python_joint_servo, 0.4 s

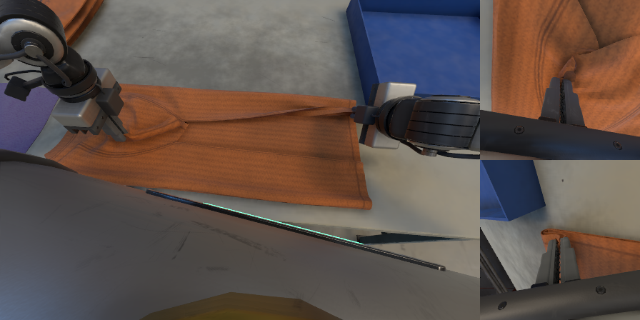R joints 89 55 -118 130 -154 60 -1, 441 -174 854, 64 11 -76, -75 -12 -65, 4. L joints 83 90 -100 137 -98 81 -33, 255 319 859, -8 -1 -100, 98 17 -8, 4. Torso joints 379. Base. Head 14 66. Camera 98 15 1229, 40 10 -91, 25 -97 0
right.servo_j([1.558, 0.958, -2.053, 2.264, -2.684, 1.053, -0.018])
right.gripper.move(0.004)
left.servo_j([1.456, 1.565, -1.745, 2.390, -1.712, 1.420, -0.568])
left.gripper.move(0.004)
torso.move(0.379)
base.move(0.000, 0.000, 0.000)
head.move(0.249, 1.148)

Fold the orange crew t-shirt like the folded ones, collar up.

right.servo_j([1.560, 0.963, -2.052, 2.277, -2.684, 1.061, -0.017])
right.gripper.move(0.031)
left.gripper.move(0.039)
